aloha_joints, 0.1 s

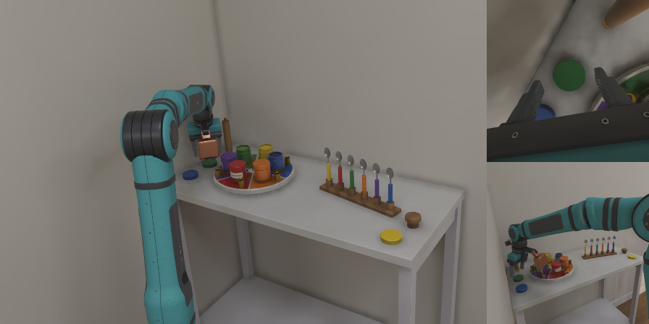R joints 11 6 99 4 61 164, 757 -121 914, 25 2 -97, 7 -100 0, 73. Base. Camera -1040 -204 1690, 91 -2 -42, -7 -99 -11
[0.192, 0.103, 1.720, 0.075, 1.066, 2.856, 0.67, 0.000, 0.000, 0.000]

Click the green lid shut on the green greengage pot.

[0.193, 0.103, 1.720, 0.075, 1.066, 2.855, 0.67, 0.000, 0.000, 0.000]
